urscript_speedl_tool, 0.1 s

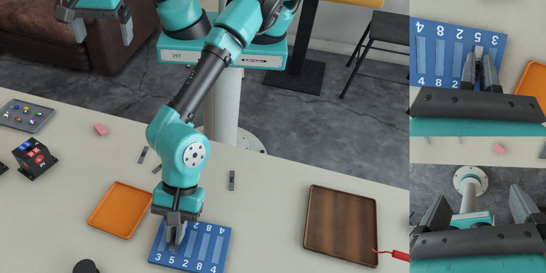R -219 373 662, 0 100 0, -99 0 12, 94. L -67 647 343, -12 87 -48, -97 0 24, 11. Camera 687, -1 72 69, 100 1 0

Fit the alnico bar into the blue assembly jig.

speedl(in_tool([0.000, 0.000, 0.000, 0.00, 0.00, 0.00]), a=5) # right
rq_move(0) # right
speedl(in_tool([-0.008, -0.011, 0.008, -0.02, 0.00, 0.04]), a=5) # left
rq_move(254) # left
